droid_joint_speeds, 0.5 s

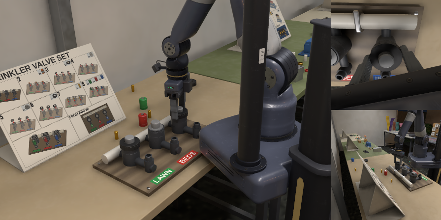R joints -31 29 120 0 31 168, 317 157 85, 0 0 -100, 68 -73 0, 58. Torso joints 541. Base. Camera -695 640 646, 82 -35 -44, -42 -91 -5

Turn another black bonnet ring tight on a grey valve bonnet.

[0.00, 0.00, 0.00, 0.00, 0.00, 0.01, 0.34, 0.000, 0.000, 0.000, 0.000]
